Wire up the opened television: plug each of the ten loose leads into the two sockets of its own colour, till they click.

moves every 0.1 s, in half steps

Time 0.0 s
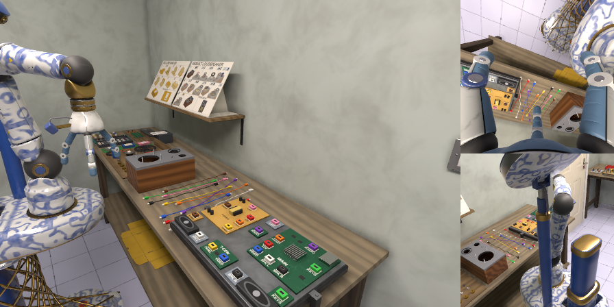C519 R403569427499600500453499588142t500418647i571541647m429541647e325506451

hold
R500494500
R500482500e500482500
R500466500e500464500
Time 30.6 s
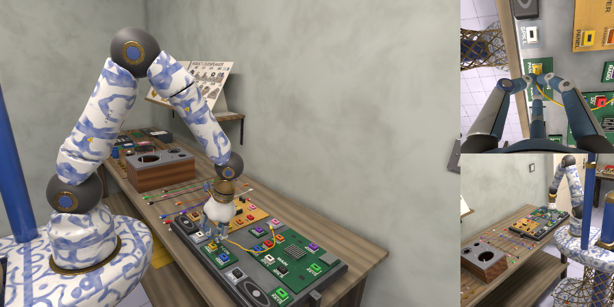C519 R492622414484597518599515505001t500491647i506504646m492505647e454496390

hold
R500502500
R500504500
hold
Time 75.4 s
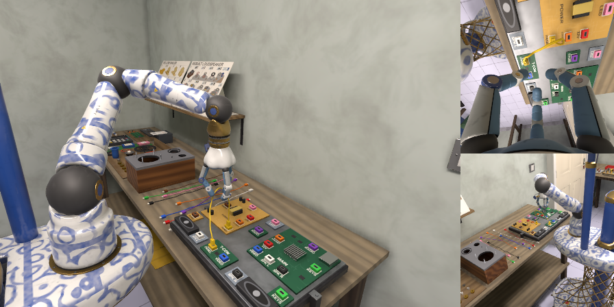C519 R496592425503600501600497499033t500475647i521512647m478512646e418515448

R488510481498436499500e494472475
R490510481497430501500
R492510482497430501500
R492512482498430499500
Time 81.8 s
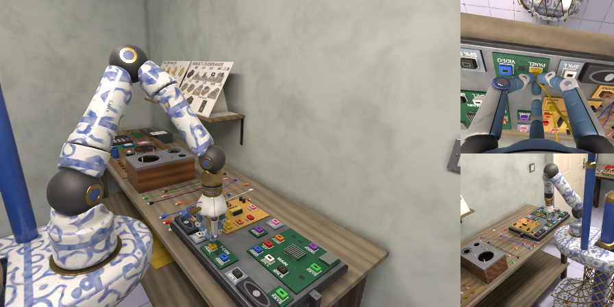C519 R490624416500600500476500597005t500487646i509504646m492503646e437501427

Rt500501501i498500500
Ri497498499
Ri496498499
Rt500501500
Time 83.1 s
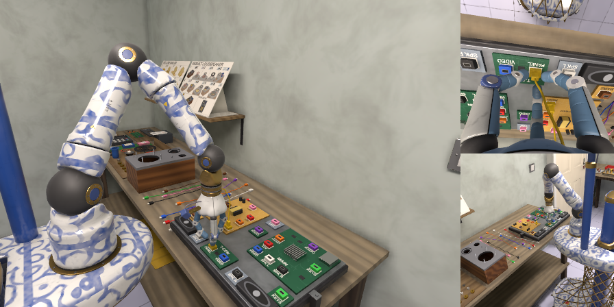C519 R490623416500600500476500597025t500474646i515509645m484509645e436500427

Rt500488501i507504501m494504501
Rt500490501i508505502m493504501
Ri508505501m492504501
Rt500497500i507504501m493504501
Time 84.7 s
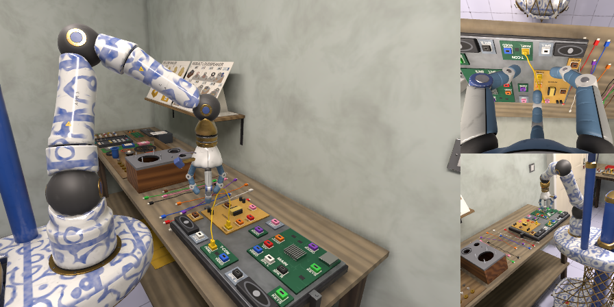C519 R485590427499600501487499599053t500461647i528516647m473516647e413493417

R454500615502540505500e455532558
R452502615504542506500e459534555
R453504613504544506500e462536552
R453506613504544508500e466540552
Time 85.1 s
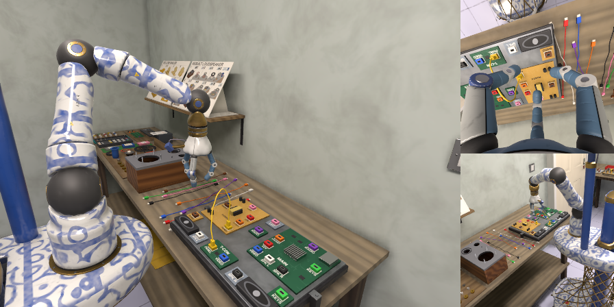C519 R475590452497600503519498598053t500461647i528516647m473516647e403500430

R453512613504542508500e471544551
R455524611504542508500e475546551
R459548602502542507500e481552553
R464572587502542507500e487556553
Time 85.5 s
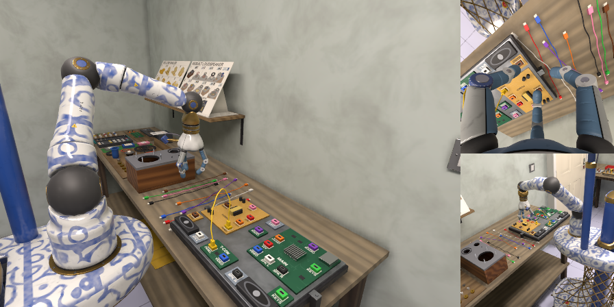C519 R465596475494600504549499587053t500461647i528516647m473516647e397511441

R472592564504536506500e494556551
R483606541502528505500e500556547
R492604521503516503500e507550539
R497596509502508501500e510542531
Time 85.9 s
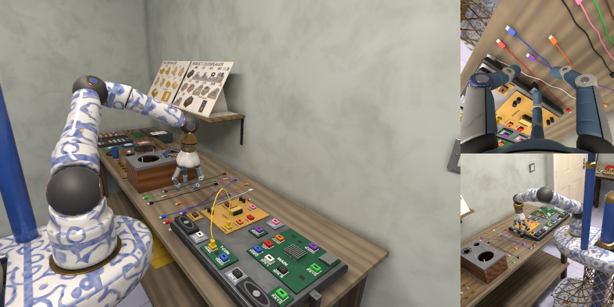C519 R461617485492599507566500575053t500461647i528516647m473516647e397523452

R497582501e509536527
R500568500502500501500e511532523
R501552498e509526516
R501536498
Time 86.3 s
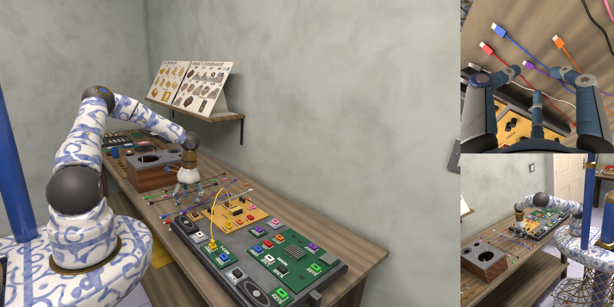C519 R460632485492599507567500575053t500461647i528516647m473516647e399530457

R498520499
R500506500
hold
hold
Ri499499500m501499500
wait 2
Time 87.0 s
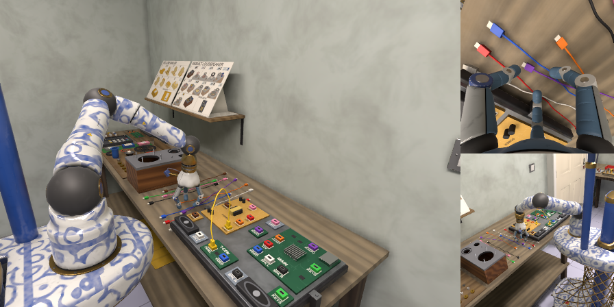C519 R460635485492599507567500575051t500461647i527516647m474515647e400532457

hold
hold
Rm501500500
Ri499500500
hold
Rm501499500
Ri499499500
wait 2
R501508503500502500500i495497501m505497501
R502518505501504498500
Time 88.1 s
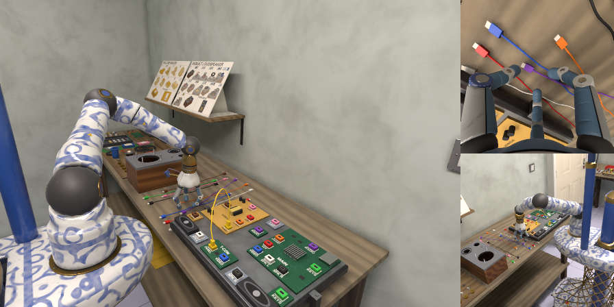C519 R460635486492599507567500574048t500461647i525514647m476514647e400532458

R502522505501504498500i495497501m505497501
R501522503503504499500i495497501m505497501
R501520503i495497501m505497501
R500518500i495497501m505497501
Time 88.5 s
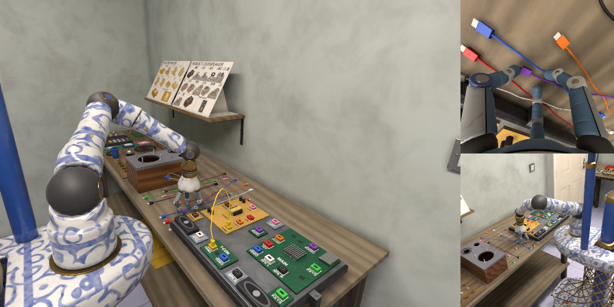C519 R461641486493599509569498572037t500461647i518511648m482510649e401534459

R500514500i494496499m506496499
R500508500i493496498m507496498
Ri492496498m508496498
R500504500i493496498m507496498
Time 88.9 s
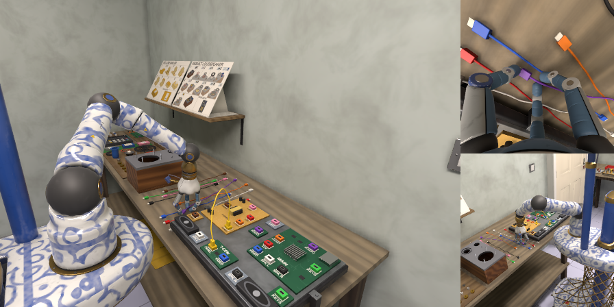C519 R461642486493599509569498572026t500460647i510506647m490506647e401535460

Rt500501500i494496498
Rm503498499
R500500500t500502500
R500500500497500501500
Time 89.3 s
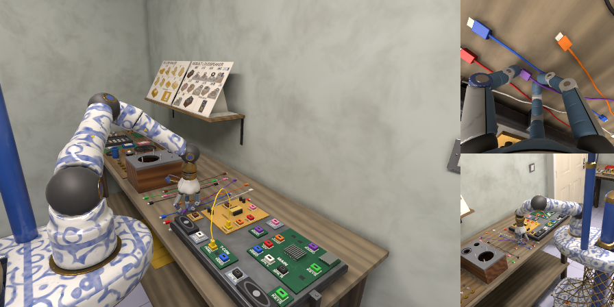C519 R461642486493599508569499572020t500461647i507504646m493503646e401536460

R500496500490500511500e514514509
R500492500480500520500
R499488497474498525500t500499500
R495484496471498526500
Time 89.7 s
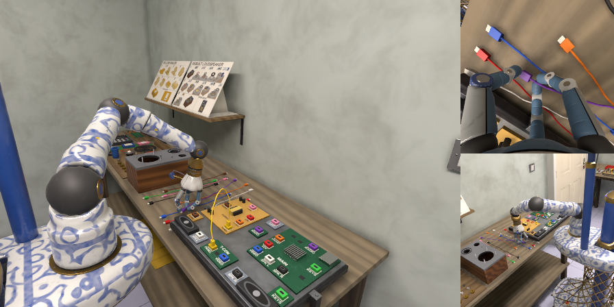C519 R460640486478597493567520571019t500462647i507503646m493503646e407540462

R494482494473498526500
R492486493473498526500t500499500e546532513
R492488493474498525500e545538512
R490492492474500525500e547540511
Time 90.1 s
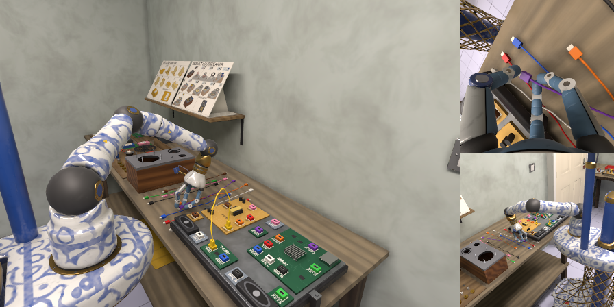C519 R457637484461588473560547565020t500461647i507503646m493503646e417546465

R490492492473500526500
R491494495473498526500
R493498495473498526500
R493500495474498525500e565542496
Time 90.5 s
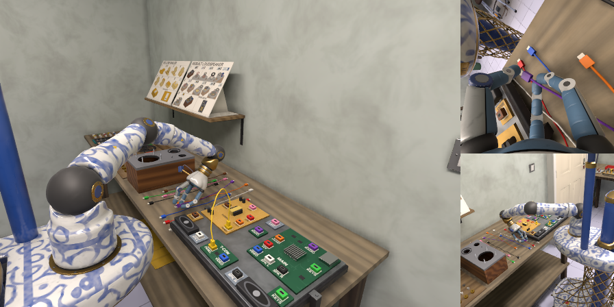C519 R455636482446571455548570553020t500461647i507503646m493503646e428556466

R495498496475500523500e565536490
R497498497477500522500e564542489
R497502497480500520500e569534480
R497502497484500515500e579514471
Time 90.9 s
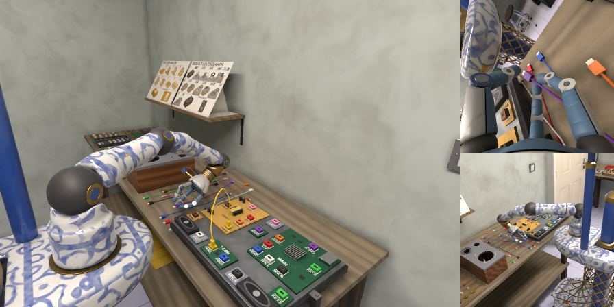C519 R454636481437553444536585540020t500461647i507503646m493503646e443564464

R501498498
R501496503
hold
R500500500
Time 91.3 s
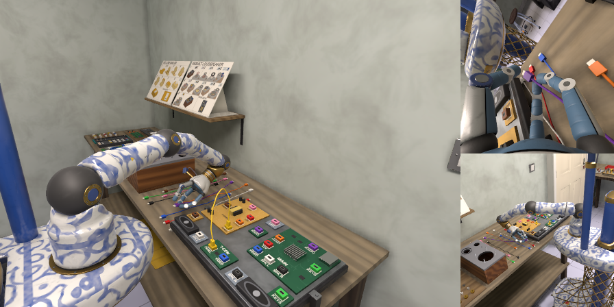C519 R454635481436551443534586538020t500461647i507503646m493503646e449564461

hold
hold
hold
hold
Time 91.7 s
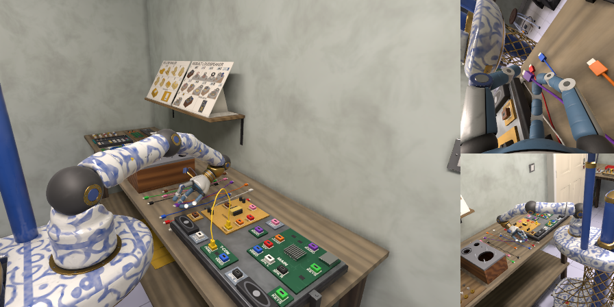C519 R454635481436551443534586538020t500461647i507503646m493503646e449564461

hold
R483500488497496503500
R466500477494492506500
R452500468488486509500
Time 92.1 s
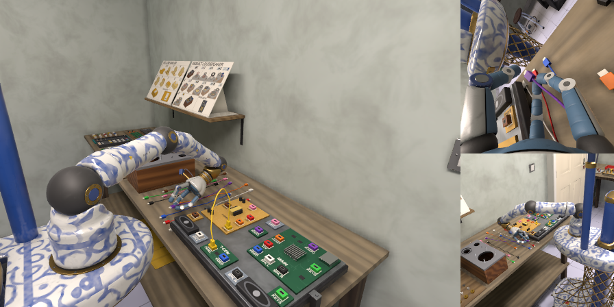C519 R449635478437547439530588537020t500461647i507503646m493503646e447562462

R445502463483480513500e466498511
R445502463480478514500e476504508
R449500464481478512500e483500505
R460500470487486508500e488496504
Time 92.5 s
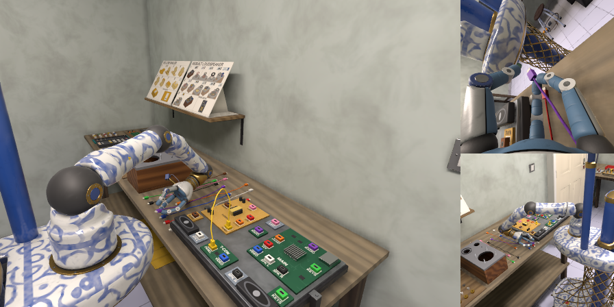C519 R438635469444532424517595528020t500461647i507503646m493503646e441562464

R470500478494494506500
R483500489
R494500498500498500500
hold
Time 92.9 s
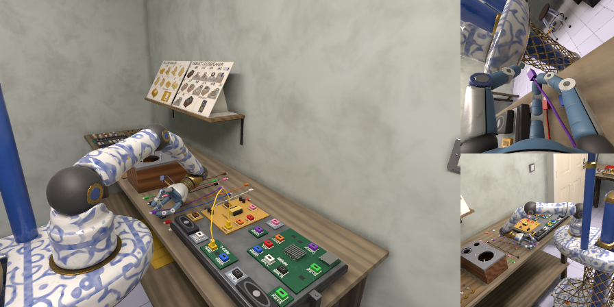C519 R434635467445530422514595526020t500461647i507503646m493503646e439561465

hold
hold
Rt500507502m504498498
Rt500505503m503499499
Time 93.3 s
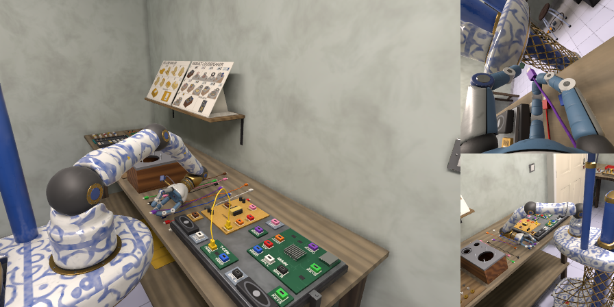C519 R435635467445530422514595526018t500464648i507503646m494503646e439561465

Rt500505503m502500499
Rt500506503
Rt500508501
Rt500510500
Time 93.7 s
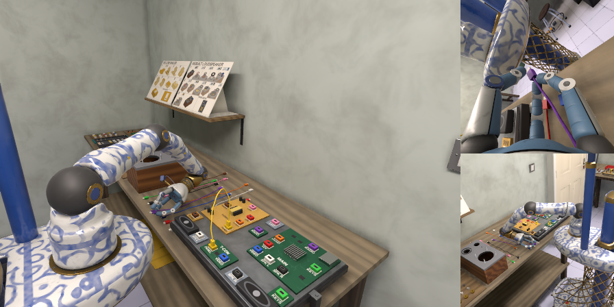C519 R435635467445530422514595526013t500472651i507503646m493503646e439561465

Rt500512498
Rt500512498
Rt500512498
Rt500512497
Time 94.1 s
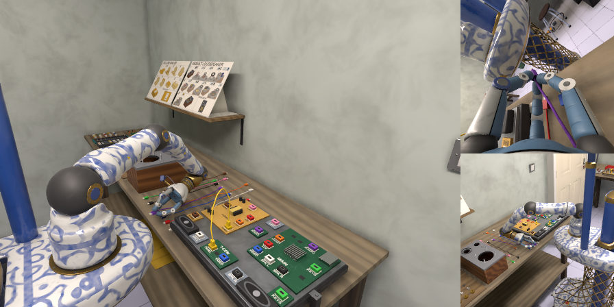C519 R435635467445530422514595526005t500483649i507503646m494504646e439561465

Rt500513496
Rt500514494
Rt500515493
Rt500516492i496495498m503495498
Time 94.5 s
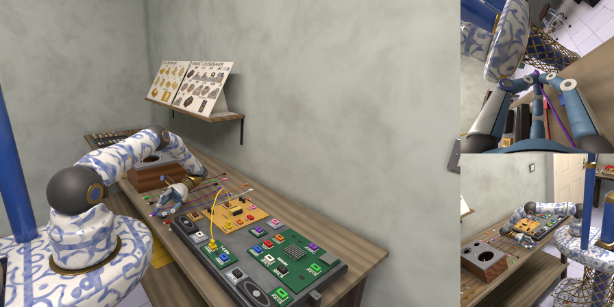C519 R435635467445530422514595526002t500493647i508507647m493506647e439561465

Ri494492496m504492497
Rt500511493i494489495m506489495
Rt500508494i494487494m506488494
Rt500507495m507489494
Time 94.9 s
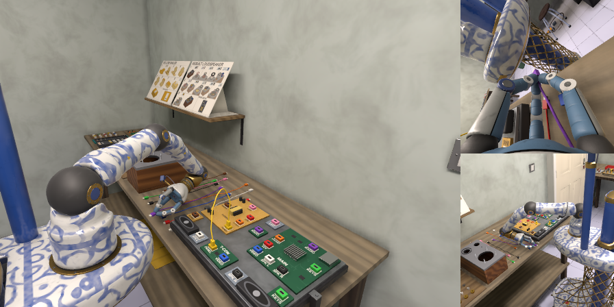C519 R435635467445530422514595526001t500492646i508506647m491502646e439561465

Rt500506495i494487493m508491493
hold
hold
Rt500501501i494503499m503504500
